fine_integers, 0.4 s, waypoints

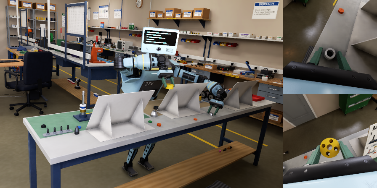R 607 -283 1102, 68 -12 -73, -18 -98 -1, 57. L 658 213 840, 11 -68 -73, -99 -17 0, 48. Base. Camera 1746 -1446 1438, -76 61 -25, 61 79 9
60670,-28342,110160,28534,-2628,11357,5713,65799,21287,84031,19454,-16399,7728,4780,0,0,0

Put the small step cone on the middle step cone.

60649,-28334,110190,28531,-2629,11365,4739,65840,21185,83965,19465,-16401,7724,780,-6,1,-1
